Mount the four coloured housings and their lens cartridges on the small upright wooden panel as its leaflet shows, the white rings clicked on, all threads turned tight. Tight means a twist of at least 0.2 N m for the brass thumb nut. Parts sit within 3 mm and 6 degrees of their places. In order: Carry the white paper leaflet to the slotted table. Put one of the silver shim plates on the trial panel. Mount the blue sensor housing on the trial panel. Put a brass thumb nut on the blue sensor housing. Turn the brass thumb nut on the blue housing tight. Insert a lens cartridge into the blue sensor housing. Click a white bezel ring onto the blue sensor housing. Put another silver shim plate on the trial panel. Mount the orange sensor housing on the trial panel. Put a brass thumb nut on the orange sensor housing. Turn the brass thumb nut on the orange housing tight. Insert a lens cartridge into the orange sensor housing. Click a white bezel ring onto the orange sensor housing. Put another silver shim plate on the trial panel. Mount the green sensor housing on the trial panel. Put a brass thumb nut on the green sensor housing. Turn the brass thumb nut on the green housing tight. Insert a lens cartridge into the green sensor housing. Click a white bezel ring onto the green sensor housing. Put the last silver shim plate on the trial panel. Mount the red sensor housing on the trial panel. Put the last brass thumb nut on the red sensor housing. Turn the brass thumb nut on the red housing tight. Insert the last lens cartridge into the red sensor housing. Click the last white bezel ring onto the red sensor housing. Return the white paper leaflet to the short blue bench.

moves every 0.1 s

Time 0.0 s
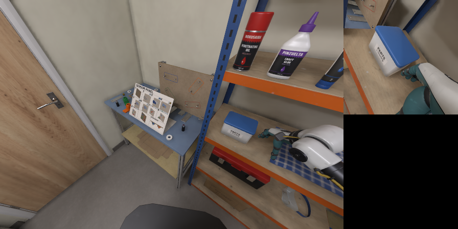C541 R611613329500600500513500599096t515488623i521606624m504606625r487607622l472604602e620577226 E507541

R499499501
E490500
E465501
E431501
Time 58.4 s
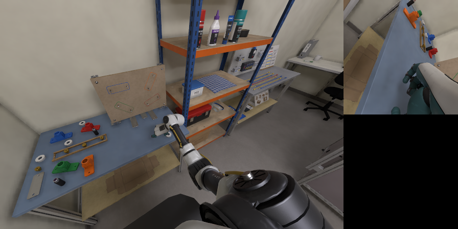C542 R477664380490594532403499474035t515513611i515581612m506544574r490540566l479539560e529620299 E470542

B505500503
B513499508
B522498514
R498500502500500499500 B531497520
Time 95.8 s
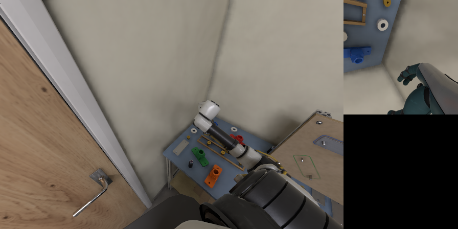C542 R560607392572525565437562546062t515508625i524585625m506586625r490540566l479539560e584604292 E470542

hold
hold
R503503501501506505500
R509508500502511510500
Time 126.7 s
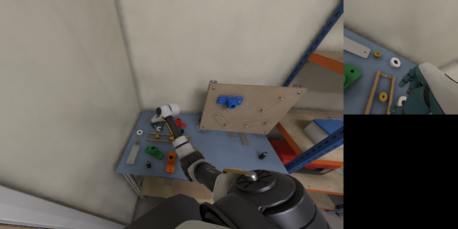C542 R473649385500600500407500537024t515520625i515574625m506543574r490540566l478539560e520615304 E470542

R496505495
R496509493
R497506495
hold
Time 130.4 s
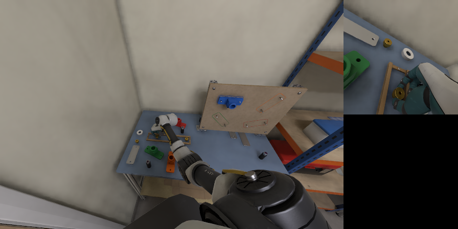C542 R471670384501600500407501537007t516533624i517566625m506543571r490540563l479539557e518615303 E470542

Rm500500497r500500497
Rm500500497r500500497l500500498
hold
R500491498m500500497r500501497l500500498
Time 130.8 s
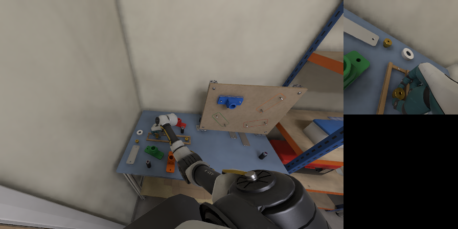C542 R471670384501600500407501537007t516532624i516566625m506543567r491540559l479539554e518615303 E470542

R500478498
R500470499502500502500m500500497l500501498
R500471499507501504500
R501478498511501507500m500501498r499501499
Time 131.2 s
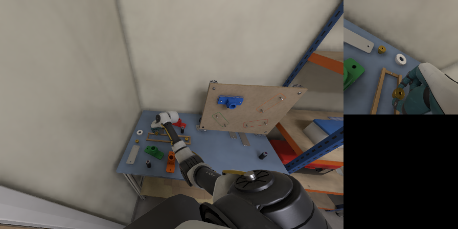C542 R471661384498600504407497537007t516532624i515566625m506543564r491541557l479540552e520617301 E470542

R502482497514500509500
R504482497516500510500m500501499l500501499
R506481497516501510500r500501499
R508479497516502510500
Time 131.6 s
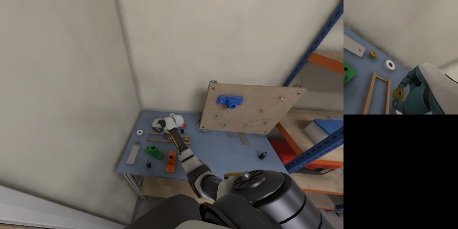C542 R472653385485595526410476535008t516532624i515566625m506545563r490542556l478541551e528623293 E470542

R510477497517502509500
R512475497517502509500
R514473497517502509500
R516471498517503509500
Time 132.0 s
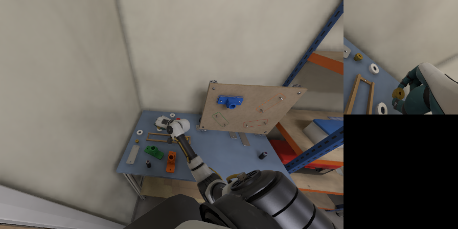C542 R477643385475584547415458530008t516532624i515566625m506545563r490542556l478541551e538626285 E470542

R518469498517504509500
R521467499517504508500
R524466499517504508500
R526464500518505507500
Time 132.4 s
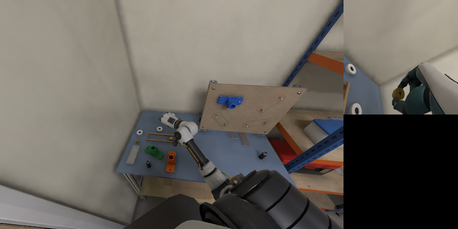C542 R485630386469568566422442523008t516532624i515566625m506545563r490542556l478541551e551626280 E470542

R527463501518505507500
R522469501514504505500
R512483500508502503500
hold
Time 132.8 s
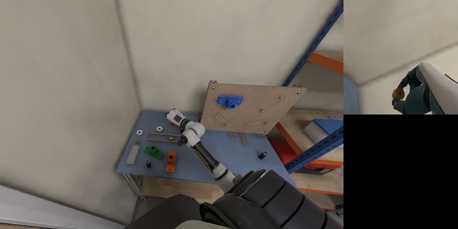C542 R492620387469555578426434517008t516532624i515566625m506545563r490542556l478541551e562623277 E470542

hold
R498499500
hold
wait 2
R499499500
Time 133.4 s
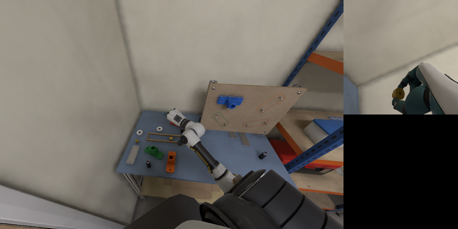C542 R492620387469555578426434517008t516532624i515566625m506545563r490542556l478541551e562623277 E470542

hold
R499499500
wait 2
B500500497
B500500488
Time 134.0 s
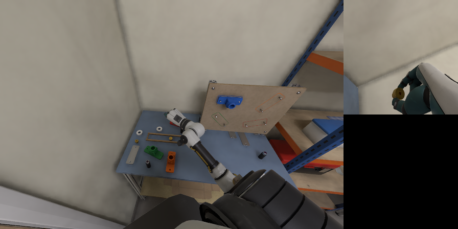C542 R492621387469555578426435517008t516532624i515566625m506545563r490542556l478541551e562623278 E470542

B500500475
B500500461
B500500450
B500500439
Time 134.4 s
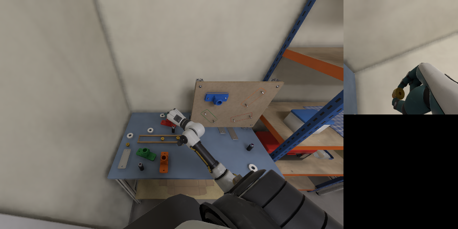C542 R492621387469555578426435517008t516532624i515566625m506545563r490542556l478541551e561623279 E470542

B500500431
B500500426
B500500423
B500500423
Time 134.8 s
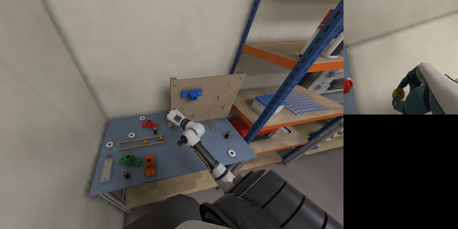C542 R492621387469555578426434517008t516532624i515566625m506545563r490542556l478541551e561623279 E470542

B500500424
B500500428
B500501436
B500501446
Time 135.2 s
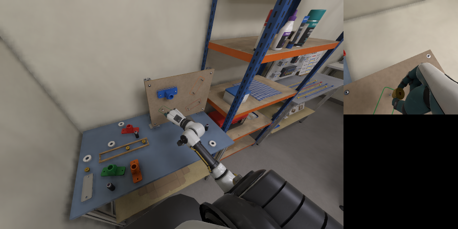C542 R492621387469555578426434517008t516532624i515566625m506545563r490542556l478541551e561623279 E470542

B500500457
B500500469
B500500482
hold
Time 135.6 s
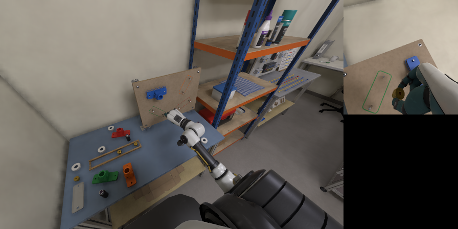C542 R492621387469555578426434517008t516532624i515566625m506545563r490542556l478541551e562623278 E470542

hold
hold
hold
hold
hold
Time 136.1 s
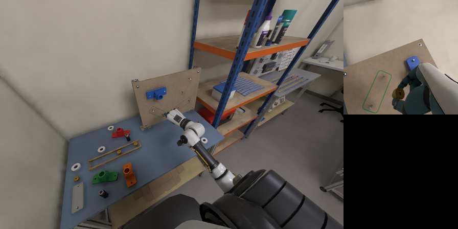C542 R492621387469555578426435517008t516532624i515566625m506545563r490542556l478541551e562623277 E470542

R511483501507501502500
R523468503514502505500
R529459504518502507500
R527461504518501509500
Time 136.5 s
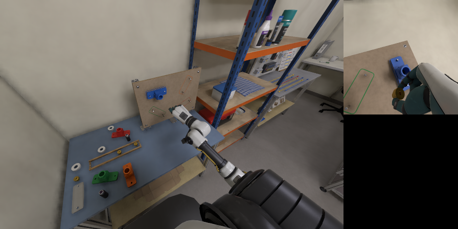C542 R501609389467538586431428506008t516532624i515566625m506545563r490542556l478541551e572619278 E470542

R520467505515500510500
R512474505512499510500e504496504
R506478505510499511500
R500482505509497513500
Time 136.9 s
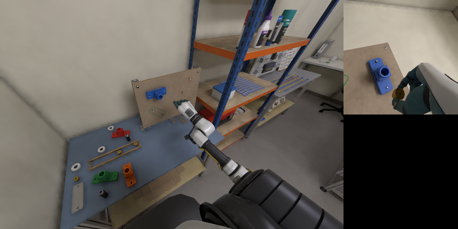C542 R506598391462519590442419493008t516532624i515566625m506545563r490542556l478541551e575616280 E470542

R497485506508496515500
R492489507507495515500
R487492508506494514500
R482495514504494511500
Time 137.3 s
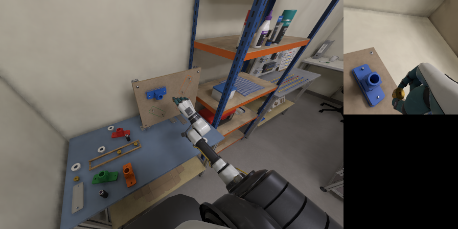C542 R502594394453503588460410482008t516532624i515566625m506545563r490542556l478541551e565620283 E470542

R481497518502495507500
R487498514
hold
hold
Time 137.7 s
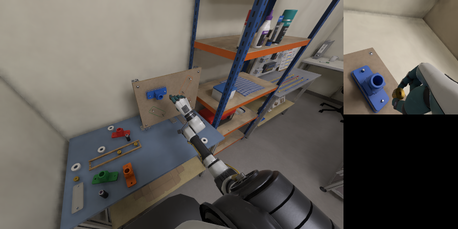C542 R498594398450500587464409480008t516532624i515566625m506545563r490542556l478541551e556622288 E470542

hold
hold
hold
hold
R494499507
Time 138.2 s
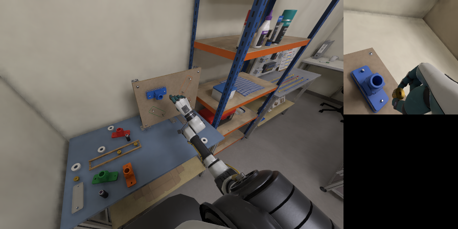C542 R498594398450500587464409480008t516532624i515566625m506545563r490542556l478541551e556622288 E470542

R489499516
R486498521
R486499522i504477491r500501500
R486499521
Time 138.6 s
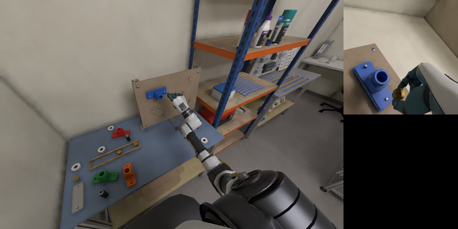C542 R494594405450500587464409480008t516532624i516566625m506545563r490542556l478541551e548621294 E470542

R487499520
R491498512
hold
hold
